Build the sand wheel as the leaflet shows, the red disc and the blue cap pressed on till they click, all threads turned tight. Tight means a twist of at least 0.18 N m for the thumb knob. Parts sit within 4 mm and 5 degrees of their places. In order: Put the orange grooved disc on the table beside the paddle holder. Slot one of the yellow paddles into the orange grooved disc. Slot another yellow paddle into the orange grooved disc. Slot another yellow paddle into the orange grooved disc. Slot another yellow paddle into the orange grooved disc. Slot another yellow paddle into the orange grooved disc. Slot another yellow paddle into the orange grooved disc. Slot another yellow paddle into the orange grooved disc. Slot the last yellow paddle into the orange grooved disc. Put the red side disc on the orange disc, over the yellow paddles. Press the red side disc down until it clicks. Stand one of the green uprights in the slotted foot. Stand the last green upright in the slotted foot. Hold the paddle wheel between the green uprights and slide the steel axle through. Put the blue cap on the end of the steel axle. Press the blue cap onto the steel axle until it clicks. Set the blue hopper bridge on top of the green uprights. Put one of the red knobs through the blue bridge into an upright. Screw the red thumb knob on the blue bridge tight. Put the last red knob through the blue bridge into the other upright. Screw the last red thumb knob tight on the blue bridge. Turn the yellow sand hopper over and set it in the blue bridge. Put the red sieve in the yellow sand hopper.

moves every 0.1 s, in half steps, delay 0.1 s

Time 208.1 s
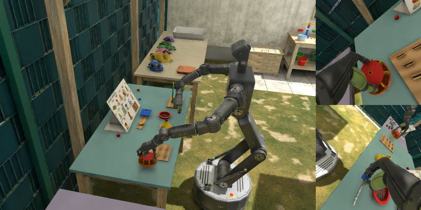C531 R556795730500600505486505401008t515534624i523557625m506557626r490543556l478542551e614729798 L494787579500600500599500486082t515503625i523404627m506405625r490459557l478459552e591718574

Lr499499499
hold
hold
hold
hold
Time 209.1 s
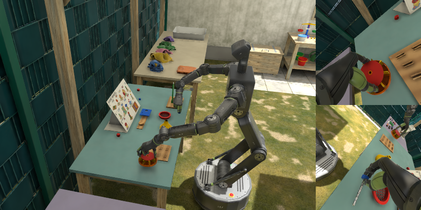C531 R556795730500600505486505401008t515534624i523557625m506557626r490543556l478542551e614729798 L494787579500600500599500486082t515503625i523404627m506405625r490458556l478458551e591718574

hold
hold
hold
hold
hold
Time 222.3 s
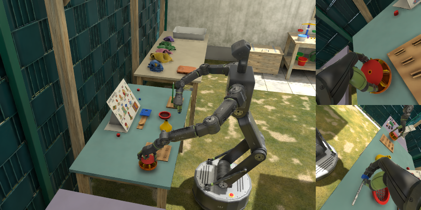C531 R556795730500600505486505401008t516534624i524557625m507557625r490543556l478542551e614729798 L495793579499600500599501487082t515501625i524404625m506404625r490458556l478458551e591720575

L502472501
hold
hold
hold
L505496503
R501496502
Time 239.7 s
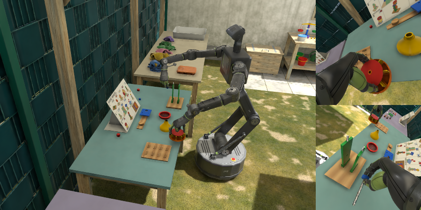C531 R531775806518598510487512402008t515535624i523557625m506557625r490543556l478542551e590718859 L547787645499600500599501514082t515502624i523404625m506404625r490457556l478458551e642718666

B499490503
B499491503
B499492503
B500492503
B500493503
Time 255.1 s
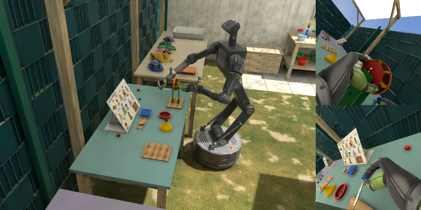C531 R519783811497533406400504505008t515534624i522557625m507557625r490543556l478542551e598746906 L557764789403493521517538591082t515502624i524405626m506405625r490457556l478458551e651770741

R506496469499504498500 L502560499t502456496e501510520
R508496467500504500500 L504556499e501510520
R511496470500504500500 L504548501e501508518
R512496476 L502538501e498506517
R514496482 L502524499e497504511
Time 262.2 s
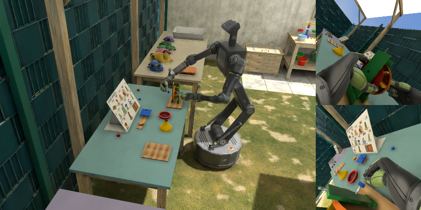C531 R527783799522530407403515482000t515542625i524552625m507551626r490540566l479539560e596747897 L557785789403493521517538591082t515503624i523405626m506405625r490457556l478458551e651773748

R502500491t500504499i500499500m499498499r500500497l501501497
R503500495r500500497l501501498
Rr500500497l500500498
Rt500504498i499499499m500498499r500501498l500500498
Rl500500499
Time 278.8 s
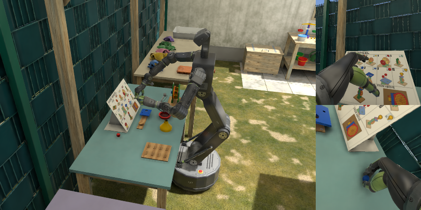C531 R466809804500600499416499447014t515528625i525556626m506558625r490540565l479539559e543722850 L474770726427541554563571532096t515512623i523395624m506393625r490460566l479460559e549742641

Rm500495498r500500497l501501497
hold
Rr500500497l500500498
Rr500500497l500500498
R504496501
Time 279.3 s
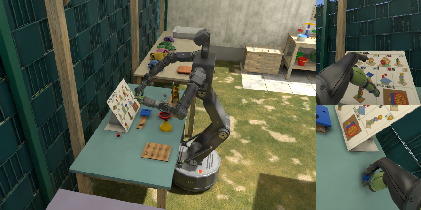C531 R466809804500600499415499447014t515528625i525556626m506558625r490540560l479540554e543722850 L474770726427541554563571532096t515512623i523395624m506393625r490460566l479460559e549742641

R504486501
R502464501t502513496r500501498l500501498
R502446501
R502446501
R504458501t503513497r500501499l500501499
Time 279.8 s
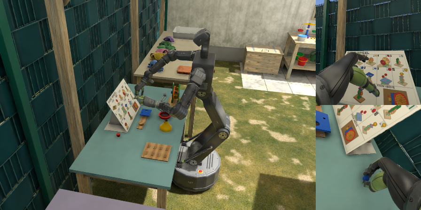C531 R466801804499600499416499447014t515529625i525556626m507558626r490540557l478541552e543718852 L474770726427541554563571532096t515512623i523395624m506393625r490460566l479460559e549742641

R504476501
hold
Rr499502499
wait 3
Lt505498501i501497499
R502498501 Lt534477502i501488494m500492499r500501505l500501501
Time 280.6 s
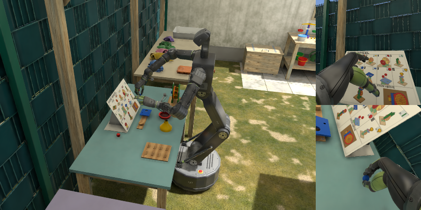C531 R467797804499600499416499446014t515528625i525556626m506558626r490543556l478542551e544714854 L474770726427541554563571532096t515512623i523395624m506393625r490460566l479460559e549742641

Lt557446489i502473484m500481495r499491534l499500516
Lt553419469i503468477m499467487r494449554l493479540
Lt516411453i502474480m499467483r493405532l483437537
Lt487435462i501488489m499477485r494411502l481422511
Li500495495m499489490l487442490
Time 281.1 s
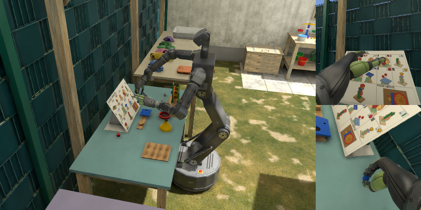C531 R467798804500600499416499446014t515528625i525556626m506558626r490543556l478542551e544714854 L474770726427541554563571532056t581433596i526363605m505361614r485413622l473440600e549742641

Lt489491496i499503503m499497497r500485489l496477488
Lt496505505i493523518m499521514r501505503l500496497
Lt492520512i490556528m499569517r502544516l502517509
Lt482533511i493578520m501598484r505586496l510559508
Lt470543500i498568506m502579455r506585460l516575479
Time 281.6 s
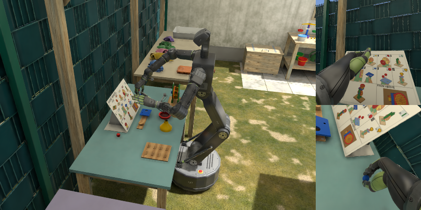C531 R467798804500600499416499446014t515528625i525556626m506558626r490543556l478542551e544714854 L474770726427541554563571532012t557407584i520383619m504378622r484376613l461387594e549742641

Lt472535492i500540497m502537455r505550447l514556461
Lt480523495i501515497r502513464l509521462
Lt492510497i500504499m501501493l503502483
Lt498503498i501505499l501500494
R501500504496500501500 L498494492502502501500t498502499
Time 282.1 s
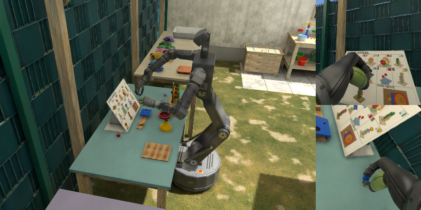C531 R467798804499600499416499446014t515528625i525556626m506558626r490543556l478542551e544714854 L474770726427541554563571532000t524453583i517448626m506456576r490460567l477462562e549742641

R501504510488502501500 L492490479506502507500t498502499
R497510519476506504500 L484486457512504513500t499501499
R495518526465510507500 L474478433518508520500t499501499
R495518528465510507500 L466472412523512525500t499500499
R498514525473508507500 L461470403526514528500
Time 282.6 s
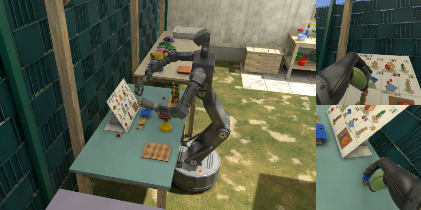C531 R465800807496598482414488451014t516529625i525556626m507558626r490543556l478542551e549724858 L470767716425529560557574536000t522456581i517452624m506456575r490460567l478462560e551737638

R498508515483506507500 L459468399529514530500
R500504506 L456466398531512529500e486500508
R502498501498500501500 L457466400529512530500e476510517
L457468402529514530500
R502498501 L460470403528514528500
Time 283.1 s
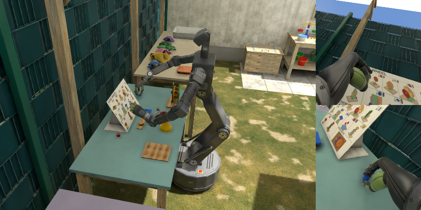C531 R464802810492595469412478457014t516529625i525556626m507558626r490543556l478542551e555734859 L458757689431492572542577548000t521456580i517452624m506456575r490460567l478462560e549735637

L461470409526512526500
L468474426523508523500
L478480448517506516500
L488488470510502508500
L497492488505500503500
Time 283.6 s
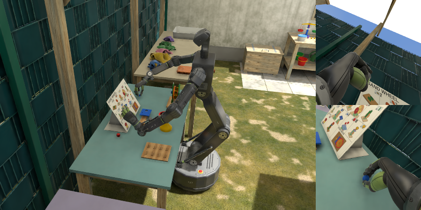C531 R464802810492595469412478457014t516528625i525556626m507558626r490543556l478542551e555734859 L449750668445463574531574560000t521456580i517452624m506456575r490460567l478462560e540744649

hold
hold
Rt503513497m499494497
B499501497
B495503489
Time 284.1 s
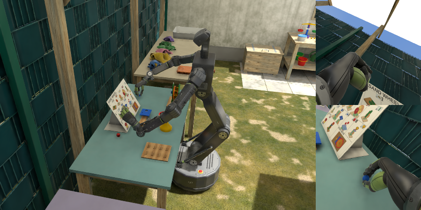C531 R464802810492595469412478457014t516528625i525556626m506558625r490543556l478542551e555734859 L448749666445460574531573562000t521456580i517452624m506456575r490460567l478462560e539744650

Rt502510498i498494498m500497499 B489507478
Rr500500501l500500501 B482512466
B477516456
B473519446
B469521438
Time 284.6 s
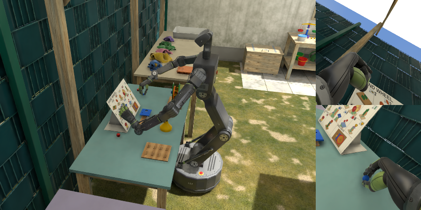C531 R476802817489595470408478466014t516528625i524557626m506558625r490543557l478542551e572734857 L446749676453461579536573558000t521456580i517452624m506456575r490460567l478462560e535744650

B466524431
B464526427
B463527424
B463527423
B463527424
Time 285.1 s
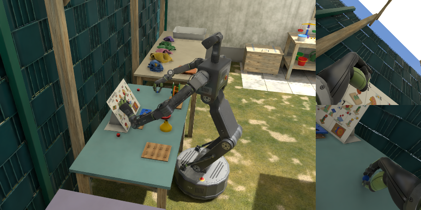C531 R512802831481595474403478491014t516528625i524557626m506558625r490543557l478542552e614734844 L446749702475460588550573547000t521456580i517452624m506456575r490460567l478462560e524744655

B464526427
B466524431
B469522437
B473519445
B477516454
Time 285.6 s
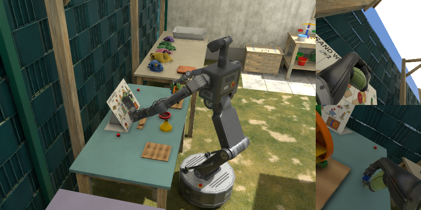C531 R550802834475595480404478518014t516528625i524557626m506558625r490543557l478542552e652734820 L452749728500460592561573532000t521456580i517452624m506456575r490460567l478462560e515744662

Rt501510498 B482512464
B488508475
B494504487
hold
hold
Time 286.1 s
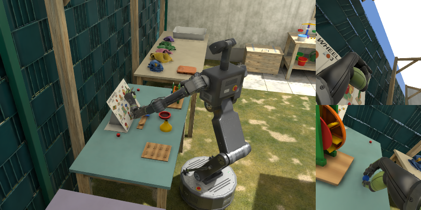C531 R567802832473595483407478529014t516528625i524557626m506558625r490543557l478542552e667735805 L457749739511460591565572524000t521456580i517452624m506456575r490460567l478462560e512744666

hold
hold
hold
hold
hold
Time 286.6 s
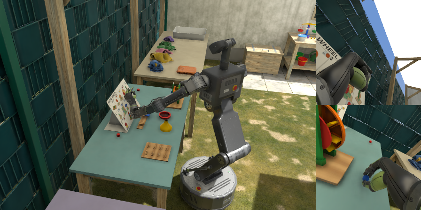C531 R567802832473595483407478529014t516528625i524557626m506558625r490543557l478542552e667734806 L457749739511461591565573524000t521456580i517452624m506456575r490460567l478462560e512744665

hold
hold
hold
R504494493495506503500 L514502507495506497500
R507492486488512509500 L529508517488512495500
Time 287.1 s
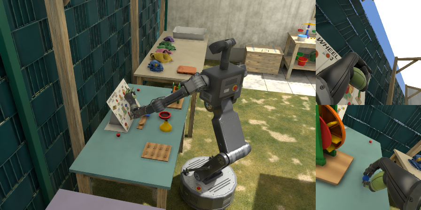C531 R567802833473595483407478529014t516528625i524557626m506558625r490543557l478542552e667734806 L457749739511461591565573524000t521456580i517452624m506456575r490460567l478462560e512744665

R508490475479522516500 L548514531479522491500
R510486466472530520500 L561522544471530485500
R511484462467534523500 L572528553464534483500
R509484458463536524500 L577532556462538483500
R509486456461536525500t500510498 L578532558462540483500
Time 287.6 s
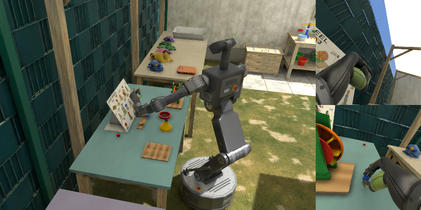C531 R568799825454584472420474554014t516528625i524557626m506558625r490543557l478542552e676735805 L470755749528478594574567493000t521456580i517452624m506456575r490460567l478462560e510739658

R509484456464536526500 L578532560462538483500
R510486454464538526500e525510493 L578532560462538483500e486478518
R508484454463538524500e524520487 L578532560462538481500e485480529
R508486454463536524500e522532482 L577532562462538481500e488484539
R508484454464536526500 L579534562462538483500
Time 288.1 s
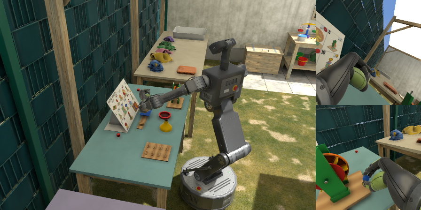C531 R569795813426559468450484585014t515528625i524556626m506558625r490543557l478542552e684737804 L493766765559502581573543446000t521456580i517452624m506456575r490460567l478462560e507733661

R508484454464538526500 L577534562462540483500
R508484452464538526500 L577534562462540483500
R506486453464536526500t502511497 L579534564462538483500
R505486451464536526500 L579534564462536483500
R505484451463538524500 L574532561464536483500
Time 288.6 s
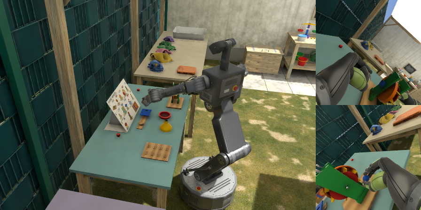C531 R570790801406529482484509598014t515528625i524556626m506558626r490543557l478542552e688748796 L515777781585513551550507414000t521456580i517452624m506456575r490460567l478462560e505731679

R505484451463538524500m500496498l501500500 L568530554469532484500
R504486453465536524500t502511497 L552522540476524488500
R500486454467534523500m500495498r500500499 L534514526484516494500
R494486462474528519500e469538463 L518504512491508498500
R489490474483520515500 L507498502498502499500
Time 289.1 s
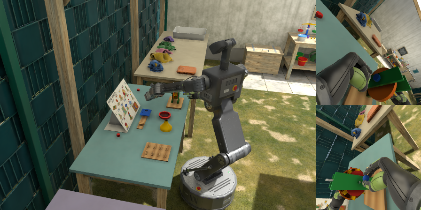C531 R571786790401505511512542590014t515528625i524556626m506558625r490543557l478542552e684763784 L530785793597512523525478406000t521456580i517452624m506456575r490460567l478462560e512731702

R486494487490510509500
R489498497
R494498502
hold
hold
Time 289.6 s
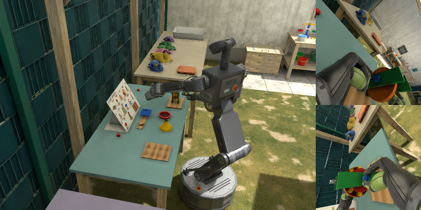C531 R568784787402500520517551585014t515528625i524556626m506558625r490543556l478542552e679767780 L531785794597511522524477406000t521456580i517452624m506456575r490460567l478462560e512731703

hold
L501498498
hold
L501498498
R502498501 L501498498
hold
R502498499
hold
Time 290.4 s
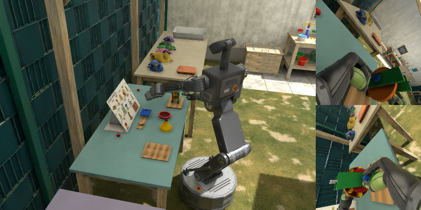C531 R568784787402500520517550585014t515528625i524556626m506558625r490543556l478542552e679766780 L531785793597511522524477406000t521456580i517452624m506456575r490460567l478462560e512732703

R502498499500502500500 L504498499
R498500501501504502500t503511498r500501499l500500499 L508498498
R496500501501506504500 L514498496
R494500502501506504500 L521498494
R494502502501506504500 L525498493
L523498494
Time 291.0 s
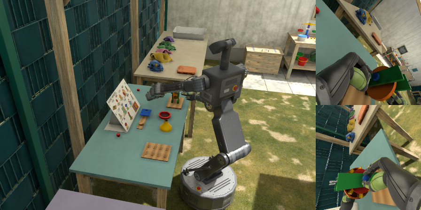C531 R567785788403498523519550584014t516528625i524556626m506558625r490543556l478542551e677768779 L533785793597511522524477406000t521456580i517452624m506456575r490460567l478462560e512731702

L520498497
L514498498
L508498498
R502498499
hold
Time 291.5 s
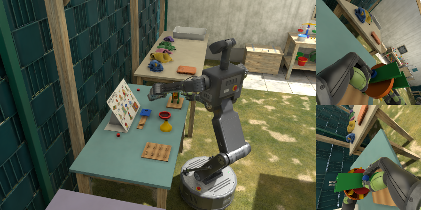C531 R566785788403497525520550584014t516528625i524557626m506558625r490543556l478542551e676768778 L537785792597511523525477406000t521456580i517452624m506456575r490460567l478462560e511731700

hold
R500498500 L499498498
R498500501 L498498499
R498500501500498500500t501512497m500496498
R500498500 L506498498
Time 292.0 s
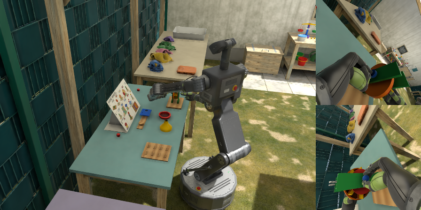C531 R566785788403497525520550584014t516528625i524557626m506558625r490543556l478542551e676769778 L537785792597511523525477406000t521456580i517452624m506456575r490460567l478462560e511731700

hold
R500498500 L504496499
R498498501
R496498501
R496498499
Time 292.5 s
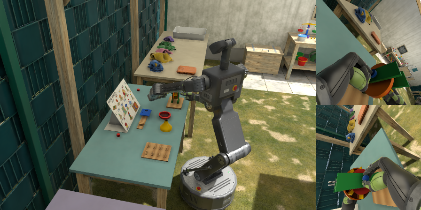C531 R565785788403497524519550584014t516528625i524556626m507558625r490543556l478542551e676768778 L537785792597511522525477406000t521456580i517452624m506456575r490460567l478462560e511731700

R496498499 Li500501500
R494498502
R494498502t501513496i498493497 Li500501500
R496498501
Rm499495498
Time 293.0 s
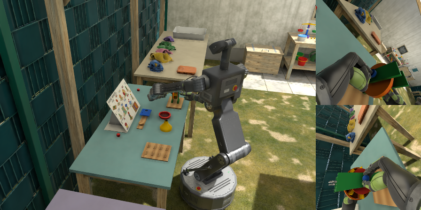C531 R564785789403497524519550584014t516528625i524556626m507558625r490543556l478542551e675769778 L537785792597511523525477406000t521456580i517452624m506456575r490460567l478462560e511731700

R498498501
hold
hold
R500498500
R502498499 Li500501500
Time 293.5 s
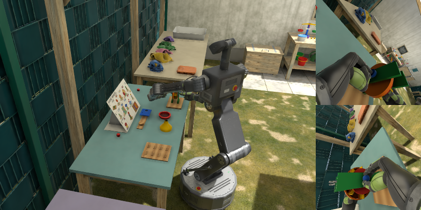C531 R564785789403497524519550584013t515528625i524556626m506558625r490543556l478542551e674769778 L537785792597511523525477406000t521456580i517452625m506456575r490460567l478462560e511731700

R506498498
R508498498
R510498497
Rt501509498i499495498m500497498 Li499499500
R505496497500498500500r500500501l501500501
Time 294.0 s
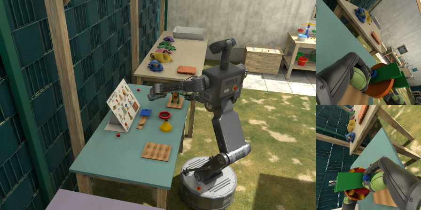C531 R565785788403497524519550584013t515529625i524556626m506558625r490543556l478542551e676768778 L537785792597511522524477406000t521456580i517453624m506456575r490460567l478462560e511731700

R501496498r500499501
R498498501i499495499m500496499
R494498502 Li499498501
R494498502 Li499497501
R496498501
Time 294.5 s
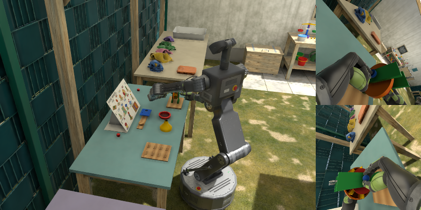C531 R564785788403497523519550584014t515528625i524557626m506559625r490542557l479542551e675768778 L537785792597511522525477406000t521456580i517454624m506456575r490460567l478462560e511731700

R498498501
hold
R500498500
hold
Li500501500
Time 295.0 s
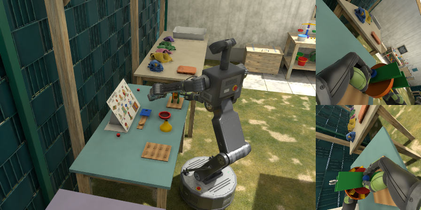C531 R563785789403497523518550584014t515528625i524557626m506558626r490542557l479542551e674768778 L537785792597511522524477406000t521456580i517451625m506456575r490460567l478462560e511731700

hold
Rt501507499i499496499m500497499
Rt500502500i500499500m500499500
Rt500499500i500501500m500501500
Rt500497500i500503500m500503500
